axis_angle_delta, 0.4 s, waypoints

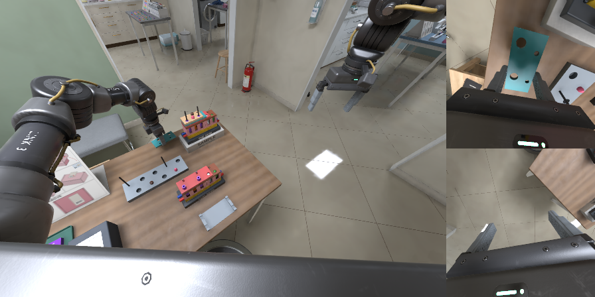R 560 -337 1155, 0 0 -100, 0 100 0, 110. L 642 357 868, 0 0 -100, -71 -70 0, 53. Base. Camera 126 3 1460, 62 3 -78, 4 -100 0

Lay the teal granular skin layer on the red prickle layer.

right position: 0.0 0.0 0.0
left position: -3.8 -3.7 4.7; rotation: 0.00 0.00 1.00 27.2; gripper: 4.3
base: 0.0 0.0 0.0
